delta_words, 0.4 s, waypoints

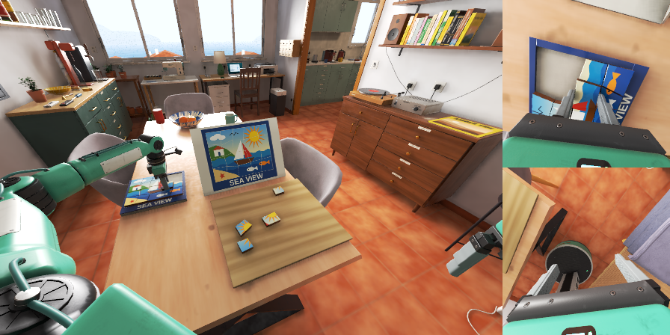R 414 327 130, 0 100 0, 91 0 -41, 110. L -391 538 628, 1 100 1, 38 0 -92, 44. Base. Camera 580, 0 58 81, 100 0 0

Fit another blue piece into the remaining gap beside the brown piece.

R right 0 tipaway 0 L down 4 close 13 B500500500
